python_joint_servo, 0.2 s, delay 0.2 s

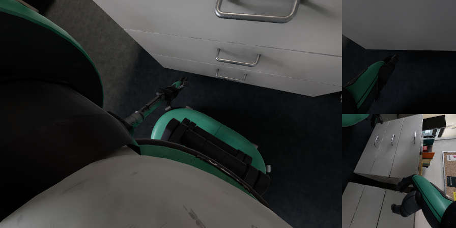R joints 71 144 -90 128 15 44 -4, 361 -469 663, 69 -19 -70, 26 97 0, 42, tips 15 18 125, 24 75 125, 6 76 125, -10 40 66, -22 39 60. L joints 8 6 1 56 14 -16 43, 281 245 93, -10 -47 -88, -64 -65 41, 29, tips 56 -104 74, 27 -143 97, 4 -152 105, -17 -145 97, -40 -123 85. Torso joints 8. Base. Head 34 63. Camera 246 36 950, -13 26 -96, 49 -83 -29
right.servo_j([1.246, 2.522, -1.568, 2.233, 0.254, 0.759, -0.065])
right.gripper.move(0.042)
right.move_thumb(0.015, 0.018, 0.125)
right.move_index(0.024, 0.075, 0.125)
right.move_middle(0.006, 0.076, 0.125)
right.move_ring(-0.010, 0.040, 0.066)
right.move_little(-0.022, 0.039, 0.060)
left.servo_j([0.137, 0.105, 0.010, 0.972, 0.250, -0.272, 0.749])
left.gripper.move(0.029)
left.move_thumb(0.056, -0.104, 0.074)
left.move_index(0.027, -0.143, 0.097)
left.move_middle(0.004, -0.152, 0.105)
left.move_ring(-0.017, -0.145, 0.097)
left.move_little(-0.040, -0.123, 0.085)
torso.move(0.008)
base.move(0.000, 0.000, 0.000)
head.move(0.599, 1.098)

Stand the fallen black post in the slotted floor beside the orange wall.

right.servo_j([1.245, 2.521, -1.568, 2.232, 0.254, 0.758, -0.066])
left.servo_j([0.143, 0.124, -0.021, 0.969, 0.092, -0.311, 0.169])
left.move_index(0.027, -0.144, 0.096)
left.move_middle(0.004, -0.155, 0.100)
head.move(0.598, 1.098)
